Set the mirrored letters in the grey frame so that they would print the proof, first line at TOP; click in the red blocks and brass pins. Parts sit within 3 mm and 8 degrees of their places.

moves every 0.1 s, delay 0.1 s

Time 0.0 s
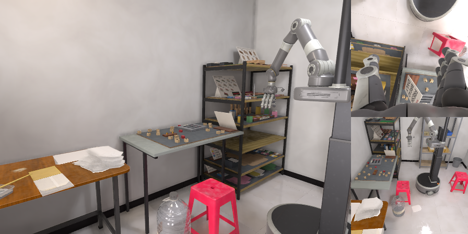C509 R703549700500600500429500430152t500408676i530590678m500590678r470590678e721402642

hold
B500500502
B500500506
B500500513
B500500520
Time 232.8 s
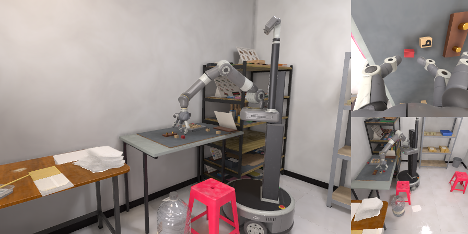C509 R514601687497600506453494588040t500467676i530625657m500531678r470623659e592471663

hold
R499506500
R499513500
R500516500500501500500
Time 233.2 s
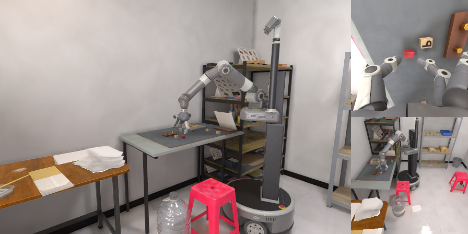C509 R514603687497600505453494588040t500467676i530625657m500531678r470623659e591472663

R500515501
R500512501
R499508501
hold
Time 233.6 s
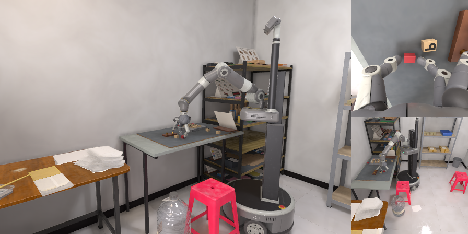C509 R514609687497600505454494589040t500467676i530625657m500531678r470623659e589476663

hold
R501500500
hold
Rt500504500m500495500
Rt500505500
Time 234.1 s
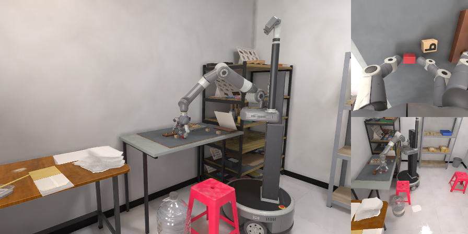C509 R514609687497600505454494589040t500467676i530625657m500531678r470623659e589476663

Rt500505500m500495500
Rt500505500m500495500
Rt500501500m500498500
Rt500503499i500497502m500495498r500499500
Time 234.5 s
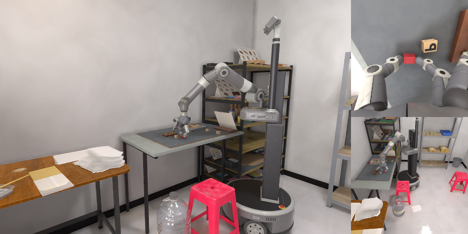C509 R514609687497600505454494589030t500472676i530625657m500525678r470623659e589476663

R500499500i500495505m500495498r500497503
R500496500t500504499i500494505m500494498r500496503
R501491502i500492506m500495499r500498502
R504480511500499500500i500493505r500498502
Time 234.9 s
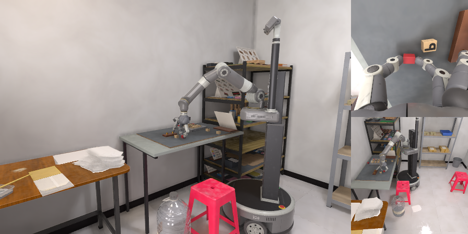C509 R514608687497600505454494589028t500472676i530619662m500524678r470618663e589476663

R508472522i500494504r500496503
R514474538500498500500i500494504r500498501
R519481550500496499500
R521488556500496499500
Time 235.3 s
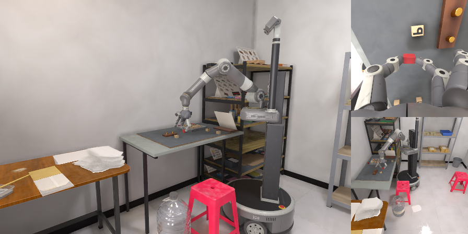C509 R519598700496600506451493587028t500473676i530611667m500524678r470612668e593467668

R521492556500496500500
R522494556500496500500
R522495557500496499500
R522497557500496499500
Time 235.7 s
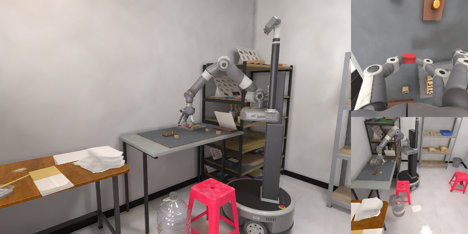C509 R529594725496600505446494584028t500473676i530609668m500524678r470610669e596461683

R521498557500497500500
R521498557501497500500e503499530
R522499557501496500500e503501530
R522500556500496500500e503502532
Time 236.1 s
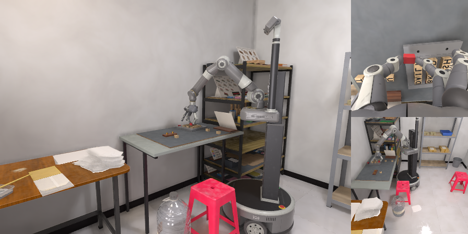C509 R538593750496600505441494580028t500473676i530609668m500524678r470610669e598459698

R521500557500496500500
R521502557500496500500
R521503555501497500500
R520504552501497500500
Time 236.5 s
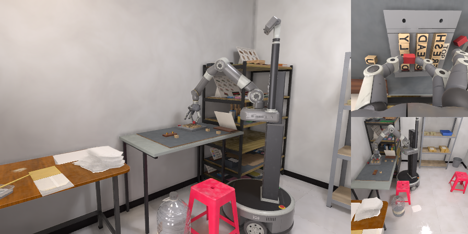C509 R549594779496600505435494576028t500473676i530609668m500524678r470610669e600461717

R518506545500497500500
R513508533500498500500
R508509522
R503508510501499501500
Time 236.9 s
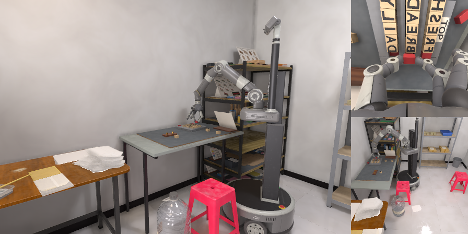C509 R555597793496600504433494574028t500473676i530609668m500524678r470610669e601465726

R501505503
hold
hold
hold
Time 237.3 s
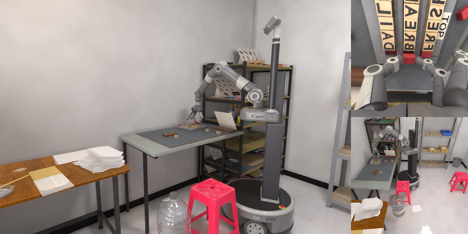C509 R556599795495600505432493573028t500473676i530609668m500524678r470610669e601466729

hold
R499503499
R498506498
R498508499
R499508499
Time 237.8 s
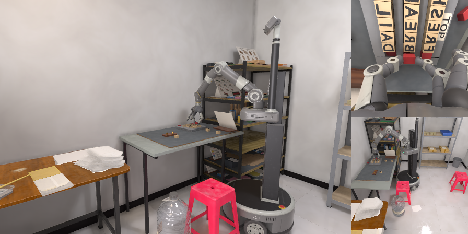C509 R555601795495600505432493573028t500473676i530609668m500524678r470610669e600467729

R499506499
R499504499
R500504499
R500505499
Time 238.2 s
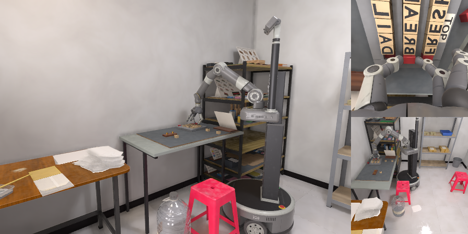C509 R555603794495600505432493573028t500473676i530609668m500524678r470610669e599469729

R500504500
R500503500
hold
hold
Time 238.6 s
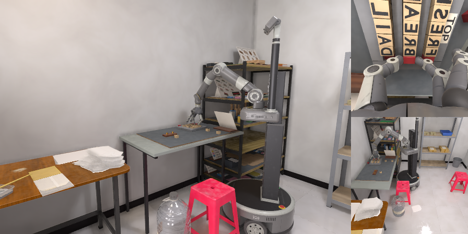C509 R555605794495600505432493573028t500473676i530609668m500524678r470610669e598470730

Rt500502499m500496499r500505497
Rt500501500m500499500r500502499
Rt500499500m500501500r500499500
Rt500498500m500502500
Rt500497500m500502500r500497502
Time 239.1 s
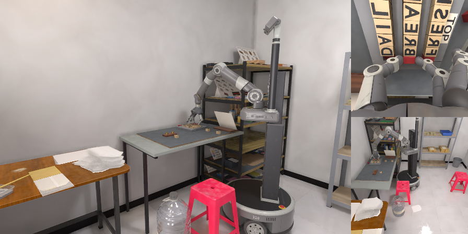C509 R555605794495600505432493573029t500472676i530609668m500525678r470612668e598470730

Rr500501500
R500499500
R500496500
R500492501499500499500i500506496m500501500r500505497
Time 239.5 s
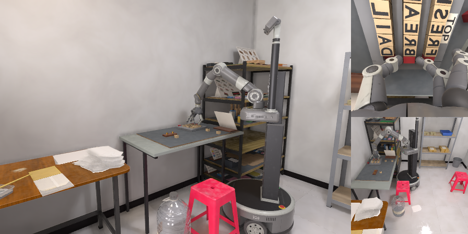C509 R555605794495600505432493573034t500470676i530609668m500527678r470611668e599469730

R499490502497500497500i500510493r500509493
R498490502496500496500i500512491r500507494
R499494502i500509493r500506495
Ri500506495r500505496
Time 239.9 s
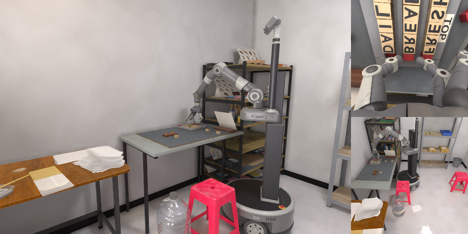C509 R554601795499600501432498573035t500470676i530618662m500528678r470617664e598470730

hold
Ri500502498r500505496
Rt500504500m500495500r500505495
Rt500505500m500494500
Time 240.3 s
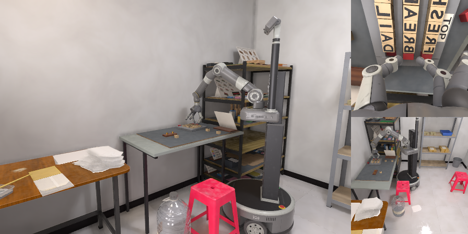C509 R554600795499600501432499573035t500470676i530624658m500528678r470621660e598470730

Rm500494500
R500501500t500505500m500494499
R500502500t500504500m500494499
R500503500t500504500m500495500
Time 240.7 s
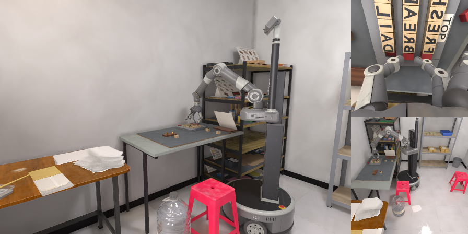C509 R554601795499600501432499573023t500475676i530624657m500521678r470624657e598470730

R500504500t500504500m500496500
R500506500t500504500m500496500
R501507499t500504500m500496500
R501508499t500504500
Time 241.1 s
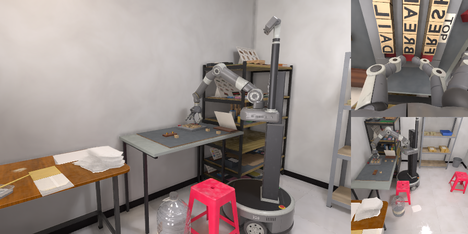C509 R554603795499600501432499574013t500479676i530624657m500516678r470625657e598471731

R501510499t500505500
R501513499
R501515499t500501500m500499500
R501516499t500503499i500497503m500495498r500497503
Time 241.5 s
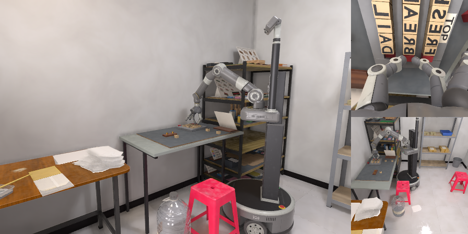C509 R554603795499600501432498574012t500480676i530624657m500516678r470625657e597471731

R501515499i500493506r500495505
R501509499i500493506r500493506
R501503500i500492506r500492506
R500501500i500493505r500495504
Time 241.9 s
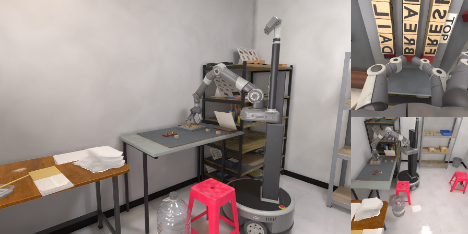C509 R554603795499600501432499574012t500480675i530619662m500516677r470621661e598471731

Ri500494505r500494504
Ri500495504r500494504
R501502500i500497502
Ri500501499r500497502
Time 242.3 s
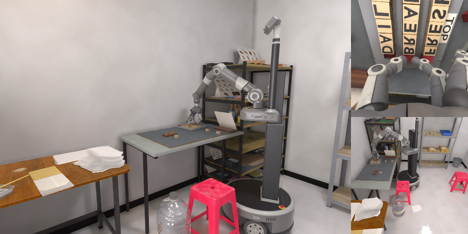C509 R554603795499600501432499574010t500482675i530612667m500515678r470612666e598471731

R501498500t500499500i500505496m500499499r500502499
R499493500500498500500t500494500i500510492m500505500r500509493
R492485501501488500500t500491501i500512491m500510501r500513490
R483481502502476500500t500492501m500510501r500512491
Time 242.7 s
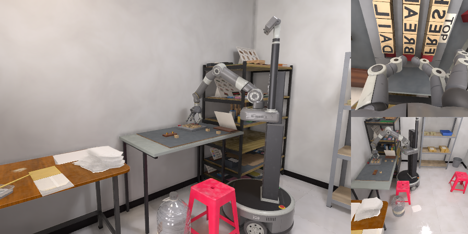C509 R554601795499600501430499571014t500479675i530617663m500517677r470615664e599470730

R476486503502465500500e500501502
R472493504503459500500t500497500i500502498e498506506
R471498504503457500500
R471498504503456501500
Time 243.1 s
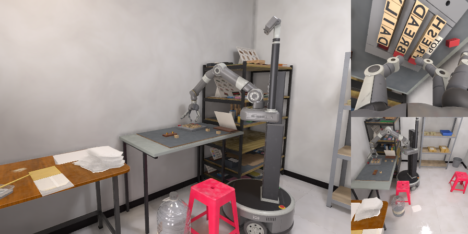C509 R544596796498600504405497531028t500473676i530624658m500525678r470625657e599471732

R471500504502456502500
R471500505502457503500
R471501505502457504500
R471501505501456504500
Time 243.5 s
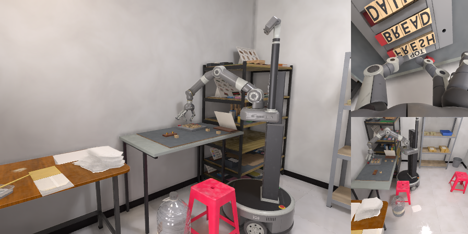C509 R531595798493600504407495464030t500472676i530625657m500525678r470625657e599476739

R471502505501456503500
R472504506501457504500
R473505505500461504500
R476505505499465503500
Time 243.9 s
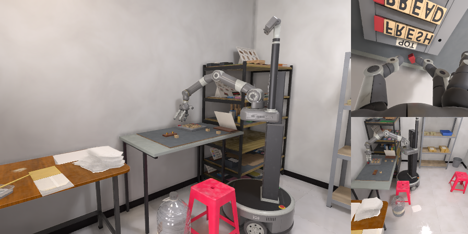C509 R518596800487599499451493413030t500472676i530625657m500525678r470625657e600486748

R482508504499473502500
R488510502500482502500
R494508501500491502500
R498505500500497501500
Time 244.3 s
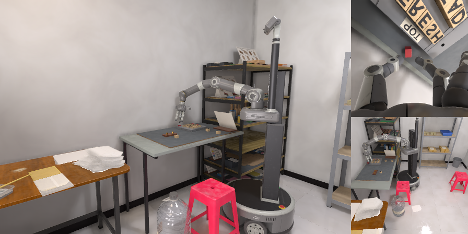C509 R510600802486599492491491401030t500472676i530625657m500525678r470625657e597501753

hold
hold
hold
hold
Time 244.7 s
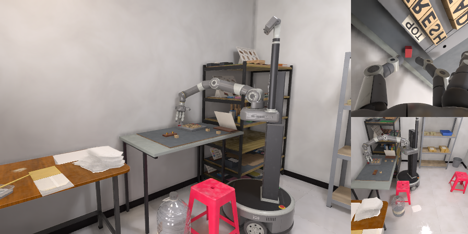C509 R509601802485599492494491401030t500472676i530625657m500525678r470625657e596502754

R500507500
R501513500
R501516500
R500515501
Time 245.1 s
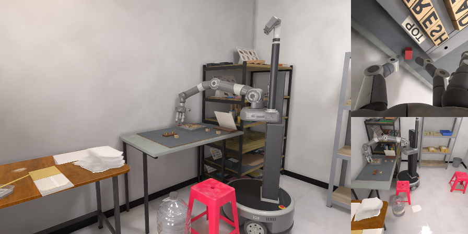C509 R510604802486599491494490401030t500472676i530625657m500525678r470625657e596504754

R500513500
R500508500
R500503500
hold
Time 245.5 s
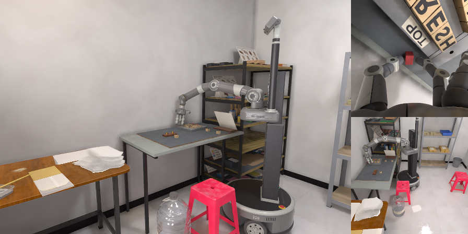C509 R510609802486599491494490401030t500472676i530625657m500525678r470625657e596507754

hold
hold
Rt500504500m500495500
Rt500505500
Rt500505500m500495500
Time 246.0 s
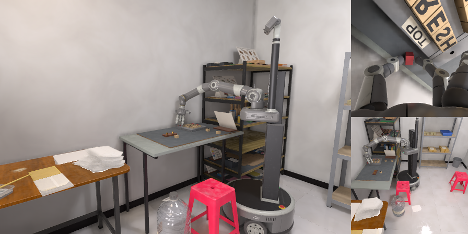C509 R510610802485599492494491401024t500475676i530625657m500522678r470625657e596507754

Rt500505500m500495500
Rt500501499m500497499r500499501
Rt500503499i500495504m500495498r500496503
R500499500i500493506r500494505
R500496500t500504499i500493506m500495499r500493506
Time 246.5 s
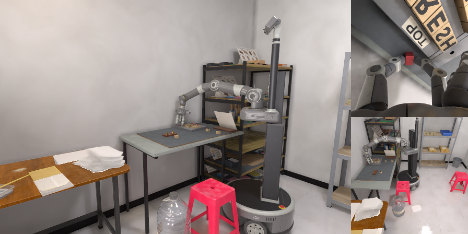C509 R510610802485599492494491401019t500477676i530624657m500519678r470624658e596507754

R500490499500501500500i500493505r500492506
R498478491500503500500i500492506r500493506
R495469480500506500500i500493505
R490472463500511500500
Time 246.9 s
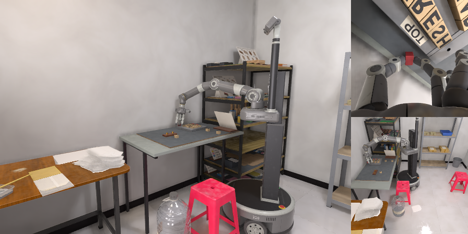C509 R509605801485599492491491401018t500478676i530614665m500519678r470615665e596502753

R486481450500515499500i500497502m500495498r500502499
R485491445500516499500
R485498445500517500500e488477465
R486505446499517500500
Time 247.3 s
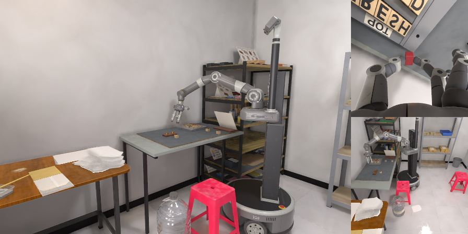C509 R503596778484599496468491406017t500478676i530610668m500519678r470614666e593484738

R486511447499516500500
R488520455500513500500
R491525466500510500500
R495521482500506500500
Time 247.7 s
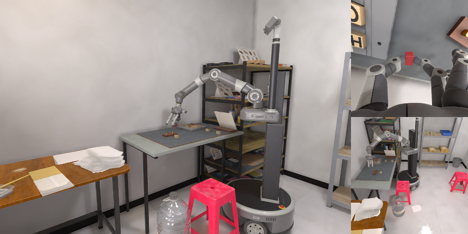C509 R497601758483599499449490414018t500478676i530610668m500519678r470614666e588483728

R498512495
R501508500
R501507501
R500506500
